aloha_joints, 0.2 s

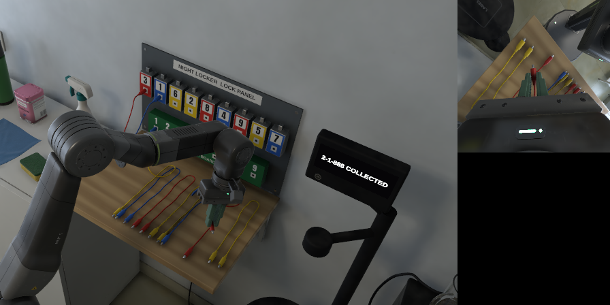R joints 46 36 65 -5 93 108, 350 -421 954, -22 12 -97, -43 88 20, 10. Torso joints 320. Base. Camera -433 -445 1858, 76 1 -65, 12 -99 12
[0.803, 0.623, 1.128, -0.082, 1.631, 1.877, 0.09, 0.320, 0.000, 0.000, 0.000]

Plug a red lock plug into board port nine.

[0.808, 0.601, 1.114, -0.026, 1.540, 1.469, 0.00, 0.320, 0.000, 0.000, 0.000]
